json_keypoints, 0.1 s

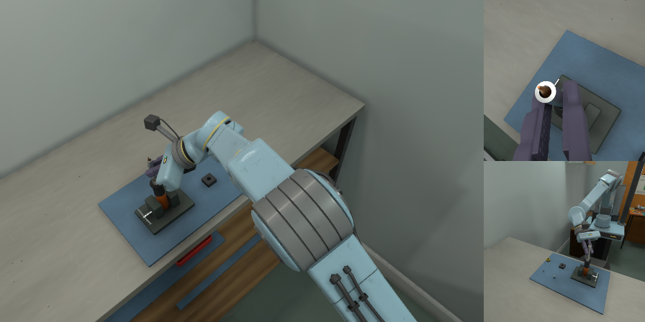R 777 17 182, 62 53 -58, 64 -77 0, 11. Base. Camera 268 225 825, 46 -43 -78, -70 -71 -2
{"arm": {"points": [702.4, -46.4, 250.7, 767.5, 28.6, 181.6, 787.4, 4.9, 181.5]}, "base": [0.0, 0.0, 0.000]}

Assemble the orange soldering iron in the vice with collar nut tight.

{"arm": {"points": [702.4, -46.5, 250.7, 764.2, 32.5, 181.6, 790.6, 0.9, 181.4]}, "base": [0.0, 0.2, 0.000]}
